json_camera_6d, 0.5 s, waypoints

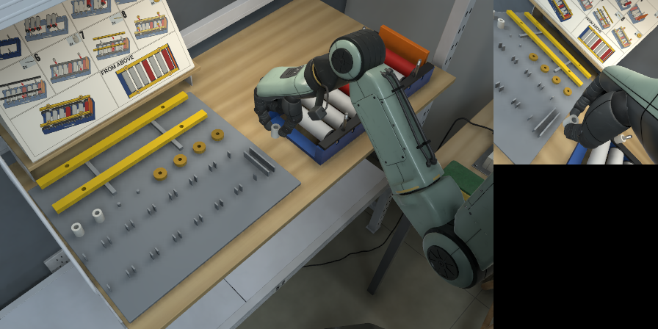R 60 -78 969, -1 60 80, -83 -45 32, 4, tips 20 39 148, 22 71 150, 8 54 76, -13 52 67. Base. Camera 855, -1 -61 -80
{"arm": {"position": [0.060, -0.078, 0.969], "rotation": [-0.551, 0.662, -0.508, -0.834, -0.446, 0.324], "gripper": 0.004, "thumb": [0.020, 0.039, 0.148], "index": [0.022, 0.071, 0.150], "middle": [0.008, 0.054, 0.076], "ring": [-0.013, 0.052, 0.067]}, "base": [0.000, 0.000, 0.000]}

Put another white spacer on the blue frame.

{"arm": {"position": [0.216, -0.130, 0.990], "rotation": [-0.585, 0.647, -0.489, -0.811, -0.467, 0.353], "gripper": 0.000, "thumb": [0.021, 0.047, 0.146], "index": [0.023, 0.062, 0.147], "middle": [0.008, 0.053, 0.076], "ring": [-0.013, 0.052, 0.067]}, "base": [0.000, 0.000, 0.000]}
